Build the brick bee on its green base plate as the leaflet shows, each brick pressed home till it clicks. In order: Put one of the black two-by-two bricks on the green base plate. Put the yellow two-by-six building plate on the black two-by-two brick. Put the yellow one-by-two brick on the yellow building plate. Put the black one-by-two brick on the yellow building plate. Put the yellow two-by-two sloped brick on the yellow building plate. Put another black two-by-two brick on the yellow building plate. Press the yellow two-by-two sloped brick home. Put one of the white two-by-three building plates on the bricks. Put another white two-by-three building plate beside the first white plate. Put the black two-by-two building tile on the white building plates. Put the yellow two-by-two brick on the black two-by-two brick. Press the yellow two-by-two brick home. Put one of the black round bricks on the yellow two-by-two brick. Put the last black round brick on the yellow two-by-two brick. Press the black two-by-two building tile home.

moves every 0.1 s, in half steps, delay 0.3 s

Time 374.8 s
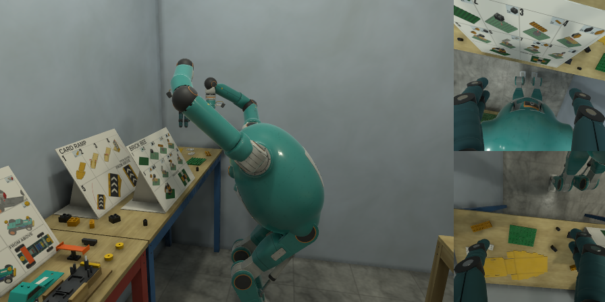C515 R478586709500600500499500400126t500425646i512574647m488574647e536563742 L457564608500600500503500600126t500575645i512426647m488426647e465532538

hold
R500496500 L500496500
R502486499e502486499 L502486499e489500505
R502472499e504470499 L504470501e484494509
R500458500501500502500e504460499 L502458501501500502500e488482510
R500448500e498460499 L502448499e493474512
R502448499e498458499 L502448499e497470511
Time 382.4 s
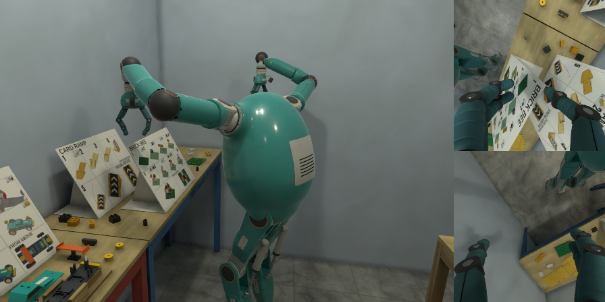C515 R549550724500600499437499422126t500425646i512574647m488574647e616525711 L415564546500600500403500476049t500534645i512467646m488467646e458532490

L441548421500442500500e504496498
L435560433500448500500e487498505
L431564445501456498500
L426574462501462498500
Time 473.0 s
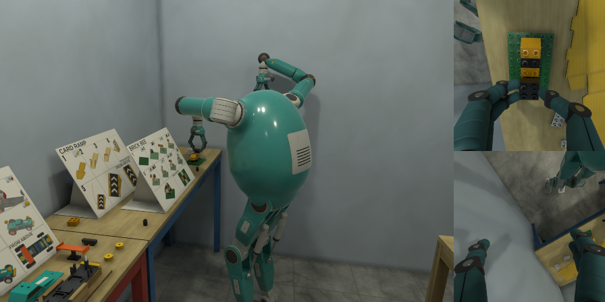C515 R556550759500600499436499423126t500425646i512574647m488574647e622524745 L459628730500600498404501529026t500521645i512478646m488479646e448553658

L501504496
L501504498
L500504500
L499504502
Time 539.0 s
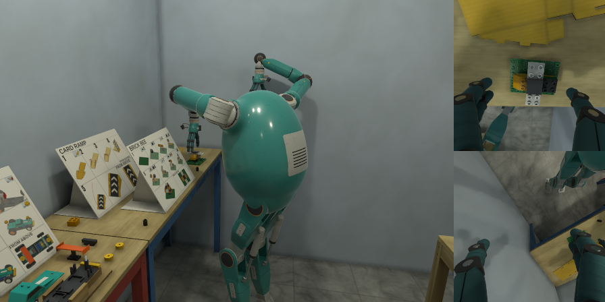C515 R549550752500600499436499423126t500425646i512574647m488574647e616525739 L454621719500600498523502597115t500567646i512435647m488435647e442537650

L437466444500482500500t500494500i500511500m500511500
L435466442500482500500t500493500i500512500m500511500
L436468441500482500500t500493500i500512500m500512500
L436468441500482500500t500492500i500512500m500512500e475472438
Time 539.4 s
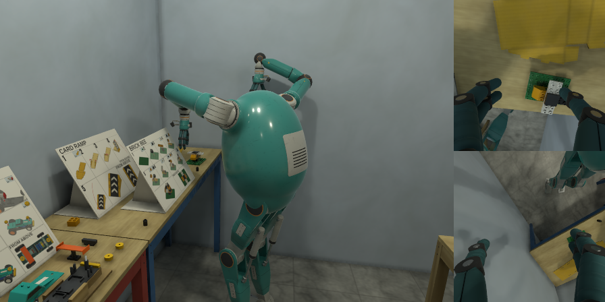C515 R549550752500600499436499423126t500425646i512574647m488574647e616525739 L441614708500600499510501599092t500557646i512449647m488448647e431531638

L436468441500480500500t500491500i500512500m500512500
L439468438498480499500t500491500i500505500m500505500
L442472430498480499500t500491500i500505500m500505500
L442474423500480500500t500490500i500503500m500504500
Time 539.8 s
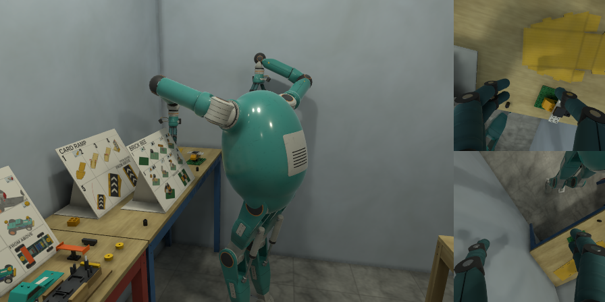C515 R549550752500600499436499423126t500425646i512574647m488574647e616525739 L427607695500600500497500600071t500550646i512462647m488461647e424525624

L446478416500478500500t500489500
L452480412500476500500t500493499i500507499m500507499
L456484406500476500500i500501500m500501500e495484413
L462490398500476500500t500497500e500486410
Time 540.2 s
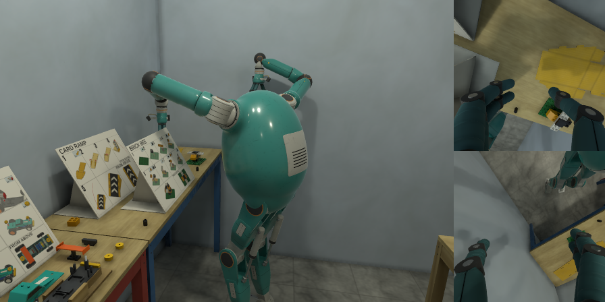C515 R549550752500600499436499423126t500425646i512574647m488574647e616525739 L414601681500600500482500598053t500539646i512469647m488469647e420521609

L470496393498476499500t500498500m500498500
L475498390498476499500
L479502387498476499500
L480500386500476500500
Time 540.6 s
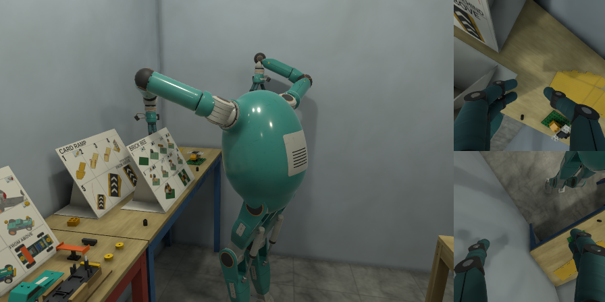C515 R549550752500600499436499423126t500425646i512574647m488574647e616524739 L404597661500600501464499593042t500532645i512472647m488472647e418518589

L480502386500476500500
L480502386498476499500
L480502386498476499500
L480502386497476500500
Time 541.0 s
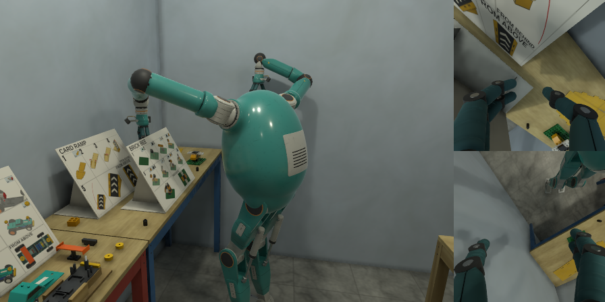C515 R549550752500600499436499423126t500425646i512574647m488574647e616524739 L399597637500600501448500586042t500530646i512471647m488471647e421519567

L482502387498474499500
L480502389500474500500
L479502387500476500500
L480502386498476499500
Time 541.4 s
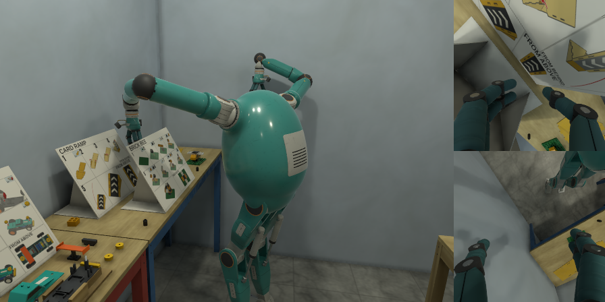C515 R549550752500600499436499423126t500425646i512574647m488574647e616524739 L395597612500600500434500575042t500530646i512471647m488471647e429523547

L480502386497476500500e548530446
L479502387499476502500e546532452
L480502389500476500500
L480500386500476500500
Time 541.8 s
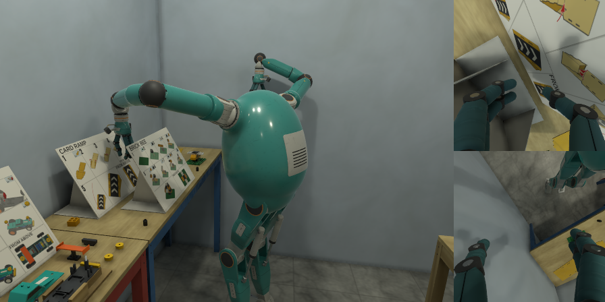C515 R549550752500600499436499423126t500425646i512574647m488574647e616524738 L390598588501600501421500561042t500530646i512471647m488471647e439528532

L480504386498476499500
L480502386498474499500e525514481
L479502387497474500500e520514485
L479504387499476502500e514508490
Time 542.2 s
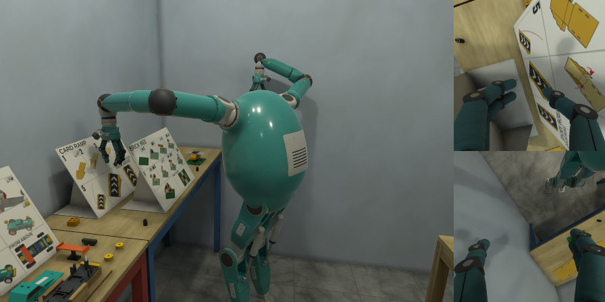C515 R549550752500600499436499423126t500425646i512574647m488574647e616524739 L386598563500600501411500546042t500530646i512471647m488471647e449534523

L476510391499476502500e504502498
L474522398498476499500e490498508
L467542418500478500500
L462560436499480502500e451480534
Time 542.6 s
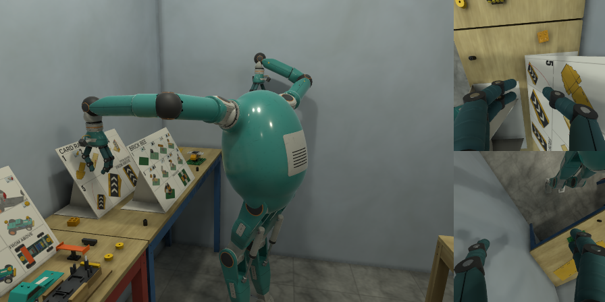C515 R549550752500600499436499423126t500425646i512574647m488574647e616524739 L381598539500600501404500529042t500530646i512471647m488471647e453536519

L460574462497484500500e436474553
L461578482497486500500
L461578497498490503500e426500568
L463576504498492503500e434526559
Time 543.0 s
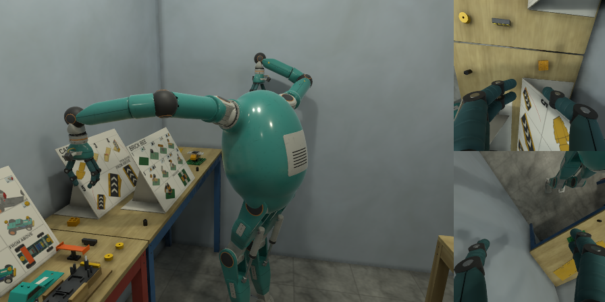C515 R549550752500600499436499423126t500425646i512574647m488574647e616524739 L374607521501600501401500512042t500530646i512471647m488471647e447534524

L474564506499494502500e454538538
L482544505e473534520
L492522501e491518506
L499508502500498500500
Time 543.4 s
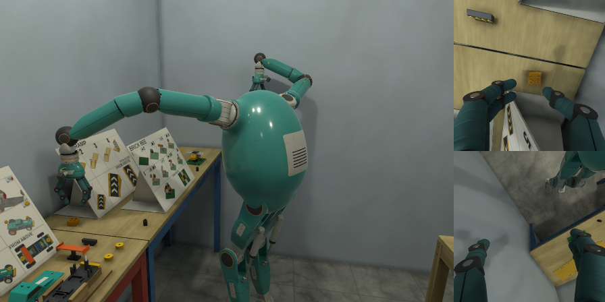C515 R549550752500600499436499423126t500425646i512574647m488574647e616525739 L366624519500600500400500504042t500530646i512471647m488471647e432534538

hold
L500500500
hold
hold
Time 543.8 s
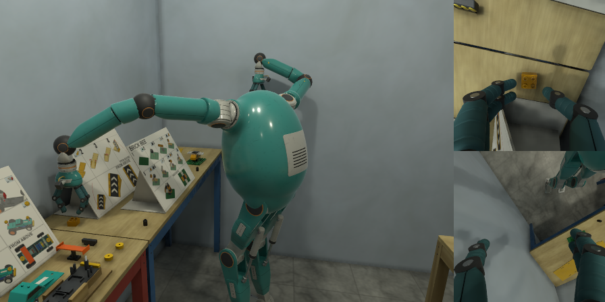C515 R549550752500600499436499423126t500425646i512574647m488574647e616524739 L364630520500600500400500502042t500530646i512471647m488471647e428539540

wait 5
L500512500
L500524500
L500532500e493524503
L498532499e497524500
L500528497
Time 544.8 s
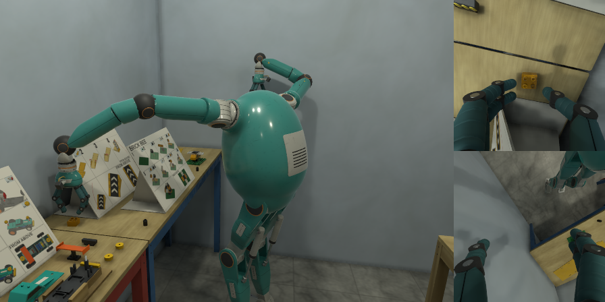C515 R549550752500600499436499423126t500425646i512574647m488574647e616524739 L364631520500600500400500502042t500530646i512471647m488471647e428540541

L499520502
L499514502
hold
L500502500
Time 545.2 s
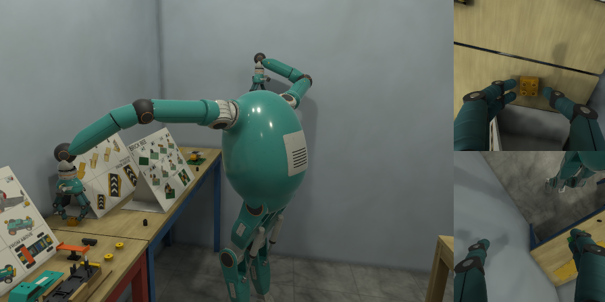C515 R549550752500600499436499423126t500425646i512574647m488574647e616525739 L364638520500600500400500502042t500530646i512471647m488471647e427544541

hold
Lt500495500i500505500m500508500
Lm500510500
Lt500495500i500505500m500505500
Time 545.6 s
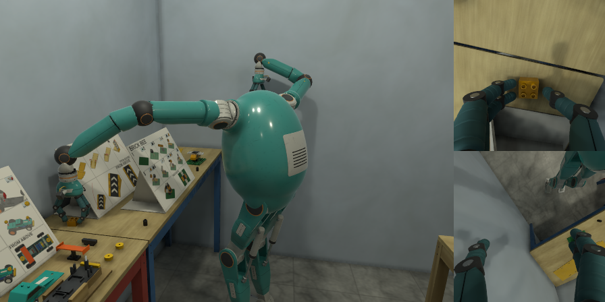C515 R549550752500600499436499423126t500425646i512574647m488574647e616525739 L364640520500600500400500502042t500530646i512471647m488471647e426546542

Lt500495500i500505500m500505500
Lt500495500i500505500
Lt500495499i500504499m500504499
Lt500485494i500511496m500512496
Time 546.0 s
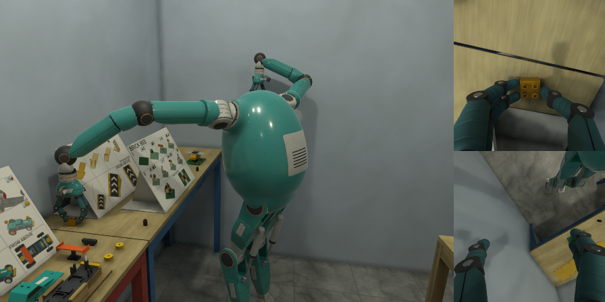C515 R549550752500600499436499423126t500425646i512574647m488574647e616525739 L364640520500600500400500502031t500525646i512476647m488478647e426546542

Lt500476490i500518493m500519493
L500498500t500479491i500516494m500517494
L500496500t500480492m500517494
L500486500t500481492i500515495
L501474498t500482493
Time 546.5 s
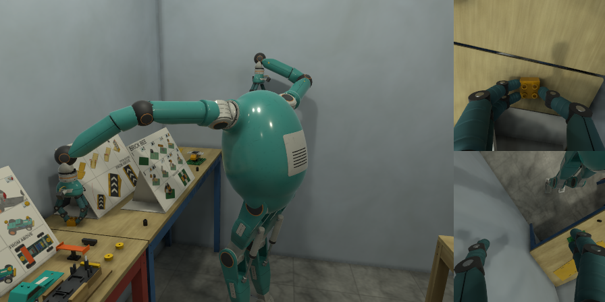C515 R549550752500600499436499423126t500425646i512574647m488574647e616525739 L364640520500600500400500502026t500522645i512478646m488479646e426546542

L501466498m500516494
L502466501
L500474500m500516495
L500488500
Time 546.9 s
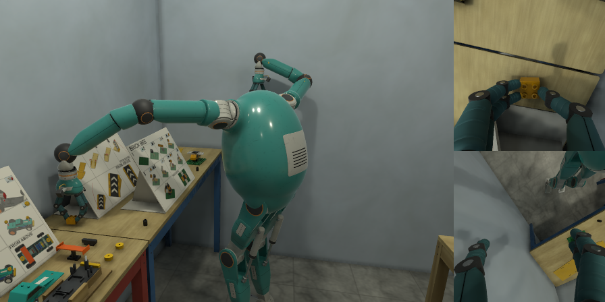C515 R549550752500600499436499423126t500425646i512574647m488574647e616525739 L364637520500600500400500502026t500522645i512479646m488480646e427544541

hold
hold
L507484497
L515464496t500483494i500514496m500515495
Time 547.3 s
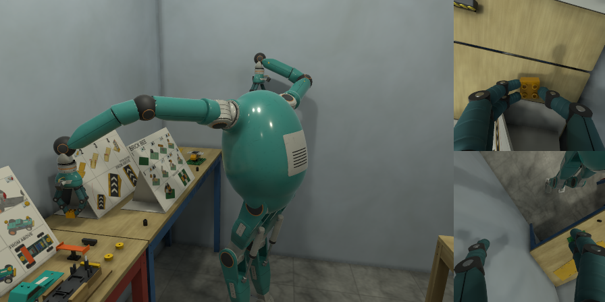C515 R549550752500600499436499423126t500425646i512574647m488574647e616524739 L364631520500600500400500502026t500522645i512479646m488480646e429540540

L526438494
L533422494500502500500
L539410500
L542410513501502498500
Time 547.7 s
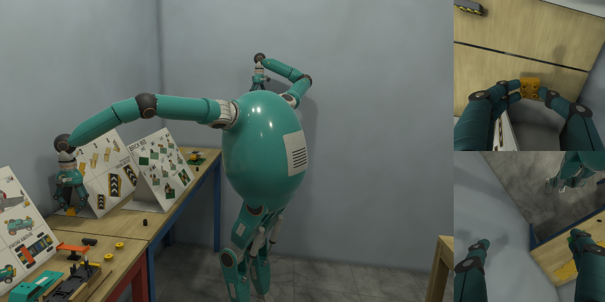C515 R549550752500600499436499423126t500425646i512574647m488574647e616525739 L365628519500600500400500502026t500522645i512479646m488480647e431537537

L543418543501502498500i500513496
L543432571501504498500t500484494
L535456600501504498500m500514495
L529480618501504498500e513498492
